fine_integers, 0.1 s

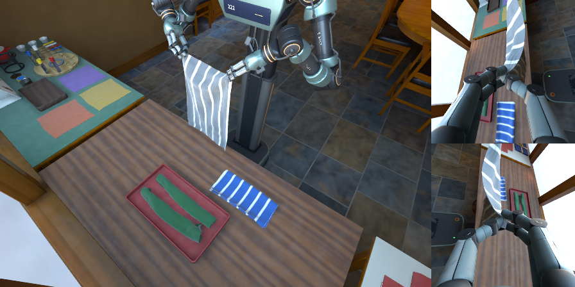R 392 -126 1249, 31 69 -66, 91 -1 42, 0, tips 0 -5 142, 12 4 144, -12 7 144. L 393 122 1251, 31 -69 -65, -91 0 -42, 0, tips 0 3 145, 12 -1 146, -12 -1 147. Base. Camera 976 508 1724, -49 -38 -78, -62 79 0
39183,-12622,124940,-17185,-20390,-11668,0,0,-472,14199,1152,440,14414,-1151,672,14447,39345,12173,125143,17105,-20436,11696,0,0,319,14498,1152,-128,14643,-1151,-113,14665,0,0,0

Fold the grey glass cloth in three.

37031,-12639,124224,-16751,-19158,-10683,0,0,751,13518,1151,-522,13923,-1152,-488,13920,37044,12344,124760,16869,-19105,10737,0,0,-1721,13251,1152,1537,13754,-1152,1447,13790,1,0,2
